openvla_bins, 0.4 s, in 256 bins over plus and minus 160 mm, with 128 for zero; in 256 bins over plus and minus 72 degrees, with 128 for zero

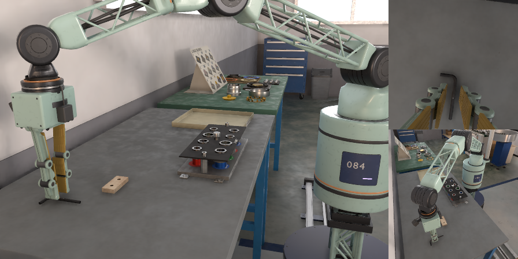R -337 139 874, 1 96 28, 30 -28 91, 26. Base. Camera 1218, -1 -96 -29

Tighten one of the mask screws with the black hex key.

129 135 131 128 128 128 29 128 128 128
